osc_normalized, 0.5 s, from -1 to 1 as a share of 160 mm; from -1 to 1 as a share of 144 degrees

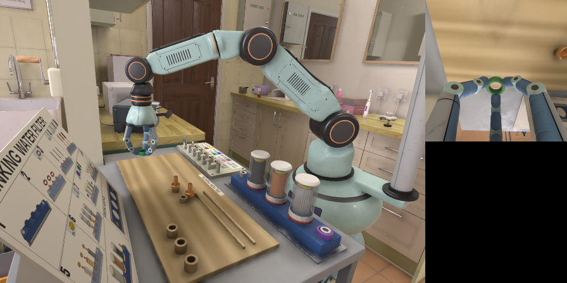R 536 -270 98, 0 0 -100, 48 88 0, 28, tips 0 -23 147, 18 11 146, -19 10 146. Base. Camera 719 475 382, -49 -82 -31, -87 50 6

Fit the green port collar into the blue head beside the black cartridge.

[-0.383, 0.275, 0.505, 0.000, 0.000, 0.040, 0.82, 0.000, 0.000, 0.000, 0.000, 0.000, 0.000, 0.000, 0.000, 0.000, 0.000, 0.000, 0.000]
